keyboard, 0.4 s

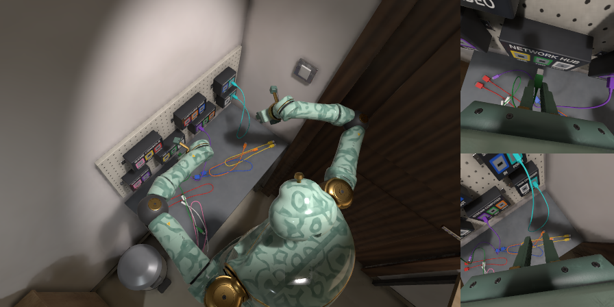R 238 949 676, -24 87 44, 87 0 48, 23. L -90 1085 528, -39 87 30, 63 1 78, 14. Base. Camera 2103, 10 89 45, 99 -11 0

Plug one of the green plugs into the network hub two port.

L> a13 f8 w10 x14
